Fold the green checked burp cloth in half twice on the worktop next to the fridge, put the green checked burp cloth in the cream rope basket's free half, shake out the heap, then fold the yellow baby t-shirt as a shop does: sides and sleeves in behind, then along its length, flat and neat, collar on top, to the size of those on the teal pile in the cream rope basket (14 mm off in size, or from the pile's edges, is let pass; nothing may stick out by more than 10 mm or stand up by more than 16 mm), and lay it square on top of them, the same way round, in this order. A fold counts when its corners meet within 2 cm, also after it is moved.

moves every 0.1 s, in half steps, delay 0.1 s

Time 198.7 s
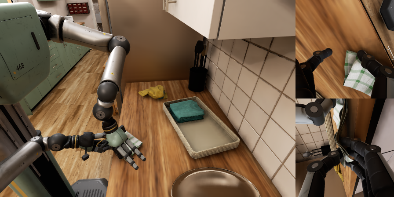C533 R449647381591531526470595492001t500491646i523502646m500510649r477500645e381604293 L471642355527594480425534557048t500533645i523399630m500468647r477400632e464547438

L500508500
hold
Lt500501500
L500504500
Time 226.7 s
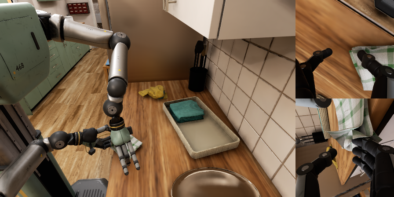C533 R449644386581539543466592481030t500475645i523522646m500522647r477522647e400600285 L473642354515594470458534584049t500534645i523399630m500468647r477400631e464545445

L502500498
hold
Lt500499500
hold
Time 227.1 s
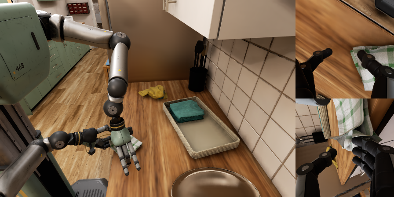C533 R449644386581539543466592481030t500475645i523522646m500522647r477522647e400600285 L473642354515594470458534584049t500534645i523399630m500468647r477400631e464545444

hold
hold
hold
L500502498
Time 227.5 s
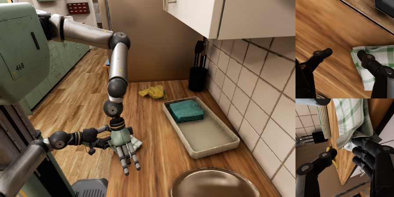C533 R449644386581539543466592481030t500475645i523522646m500522647r477522647e400600285 L473642354515594470458534584049t500534645i523399630m500468647r477400631e464545444

Ri500514503 L502502496t500498500
L502500496
L502500496
L502500496
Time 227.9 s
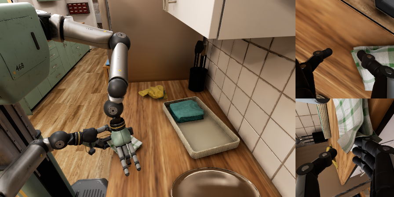C533 R449644386581539543466592481030t500475645i523522647m500522647r477522647e400600285 L473642353515594470458534584048t500534645i523399630m500468647r477400631e464545444

L502500496
Ri500515502 L502500496t500499499
hold
hold
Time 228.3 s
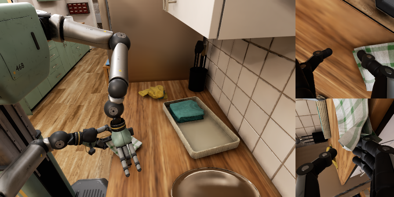C533 R449644386581539543466592481030t500475645i523522647m500522647r477522647e400600285 L474642353515594470458534584048t500534645i523399630m500468647r477400631e465545443

hold
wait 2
R498502502
R496500504 L500500500
R493498509502500502500 L500502500
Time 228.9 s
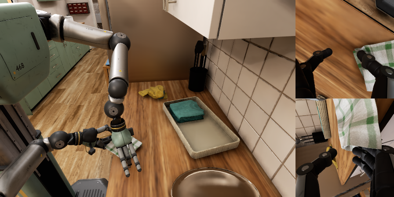C533 R449644387581539543466592481030t500475645i523523647m500522647r477522647e400600285 L474642352515594469458534584048t500533644i523399630m500468647r477400631e464545443

R489496511 Lt500499501
R486494516i500512502
R482494518i500509501
R478498518i500504500
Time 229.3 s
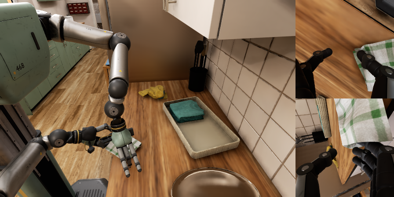C533 R448643388581539543465592482030t500475645i523530648m500522647r477522647e399601287 L474642352515594470458534584047t500533645i523399630m500468647r477400631e464545443

R474504517i500498500
R473508515i500490499
R473510513i500489498 Lt500501500
R473510509i500491498
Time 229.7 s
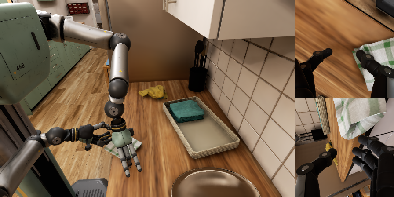C533 R443644392581539544465592482030t500475645i523532648m500522647r477522647e395602290 L474642352515594469458534584046t500532645i523399630m500468647r477400631e464545443

R474512503 Lt500502500
R478514498
R479516494 L498502500
R481518492
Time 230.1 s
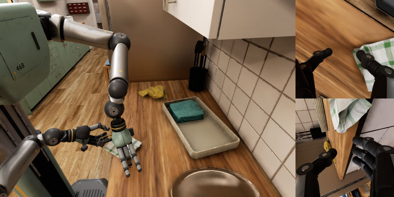C533 R438646393581539544465592482030t500475645i523523647m500522647r477522647e392603292 L474642352515594469458534584047t500532645i523399630m500468647r477400631e464545443

R483518492
R485516492e477500494 Lt500503501
R487514491e473498493
R491508493
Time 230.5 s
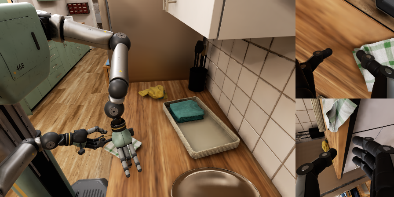C533 R434650391581539544465592482030t500475645i523523647m500522647r477522647e388603291 L474642352515594469458534584047t500532645i523399630m500468647r477400631e464545443

R495506494
R498502498 Lt500503500
hold
hold
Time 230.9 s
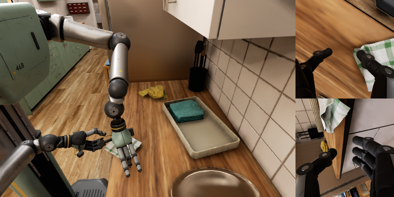C533 R433652390581539544465592482030t500475645i523523647m500522647r477522647e386603290 L474642352515594469458534584047t500533645i523399630m500468647r477400631e464545443

hold
Re521502506
Re533502510
Rt500498500i500502500m500502500r500503500e531502511 Lt500503501
R498500496500502500500t500495500i500505500m500506500r500506500
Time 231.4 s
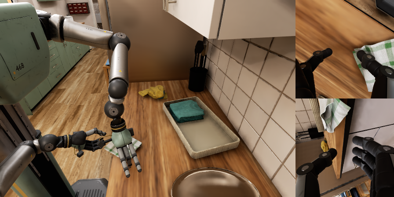C533 R433651390581539544465592482030t500475645i523523647m500522647r477522647e390603291 L474642352515594469458534584047t500533645i523399630m500468647r477400631e464545443

R497500490500504500500t500491500i500509500m500509500r500509500e490500497
R494500485500506500500t500489500i500511500m500511500r500511500e475500493
R496500480500508498500t500488500i500512500m500512500r500512500e471498493
R495500474500510498500t500489500i500510500m500511500r500511500e465498492 Lt500504501
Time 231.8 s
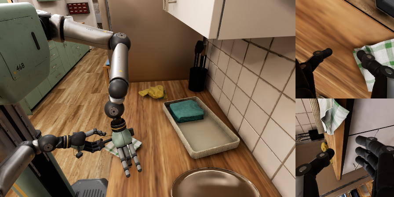C533 R433652388582539541465592483044t500469645i523531647m500530647r477530647e389603291 L474642352515594469458534584047t500533645i523399630m500468647r477400631e465545443

R495500472500510498500i500507500e461496490
R495498472500510498500
R495498470500512498500
R495500470500512500500
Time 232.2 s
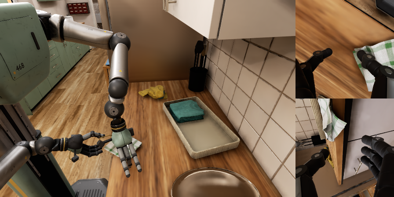C533 R432652382585538535465592485064t500459645i523540647m500540647r477540647e382603289 L474642352515594469458534584048t500534645i523399630m500468647r477400631e464545443

R495500472502512500500
R495500474502510498500
R496500478500508498500 Lt500503500
R495500487e502500502
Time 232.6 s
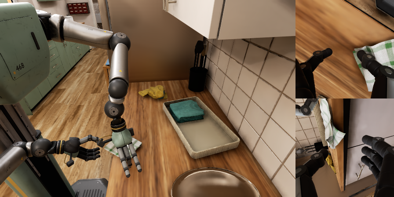C533 R431652376588537528464593489066t500458645i523541647m500541647r477541647e378602288 L474642352515594469458534584048t500534645i523399630m500468647r477400631e464545443

R497498492500504500500e508502503
Re506502503
hold
hold
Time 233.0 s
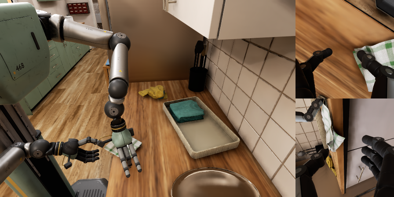C533 R431652373589537526464593490066t500458645i523541647m500541647r477541647e379602288 L474642352515594469458534584048t500533645i523399630m500468647r477400631e464545443

L498496500
L498494502t500503501
L498488502
L496480502t500499500
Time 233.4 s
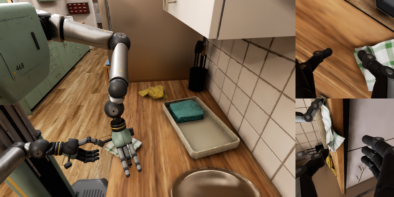C533 R431652373589537526464593490066t500458645i523541647m500541647r477541647e379602289 L474642352515594469458534584050t500535645i523399630m500468647r477400631e465545443

L496474504t500498500
L497474506500502498500
L497480506500508498500t500498500
L499486508500512500500
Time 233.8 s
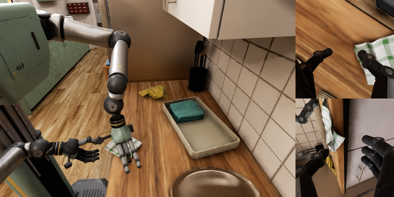C533 R431652373589537526464593490066t500458645i523541647m500541647r477541647e379602289 L474637353515594469459534584049t500535645i523399630m500468647r477400631e465542445

L502490516500520500500
L501492524500526500500
L499494532500528500500
L502494538500528500500e498480534
